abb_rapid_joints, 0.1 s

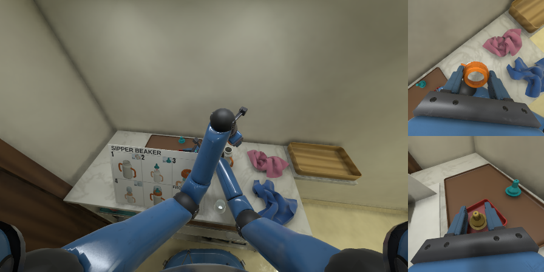R joints -18 21 78 53 -59 119, 615 122 46, 34 83 -44, 92 -38 0, 40. L joints -37 38 109 0 -114 160, 542 -130 256, 44 -33 -84, -79 -58 -18, 55. Torso joints 657. Base. Camera 111 0 723, 69 0 -72, 0 -100 0
T_ROB_R: MoveAbsJ [-18.4,20.8,77.6,52.7,-58.9,119.1], vmax, fine, tool0;
T_ROB_R: g_MoveTo 40.0;
T_ROB_L: MoveAbsJ [-36.8,37.8,109.4,0.1,-114.1,160.3], vmax, fine, tool0;
T_ROB_L: g_MoveTo 54.6;
Set_torso [656.5];
Set_base [0.0,0.0,0.0];

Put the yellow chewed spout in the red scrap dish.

T_ROB_R: MoveAbsJ [-18.4,20.8,78.7,52.2,-59.5,120.1], vmax, fine, tool0;
T_ROB_L: g_MoveTo 44.7;
Set_base [-0.1,-0.1,0.0];
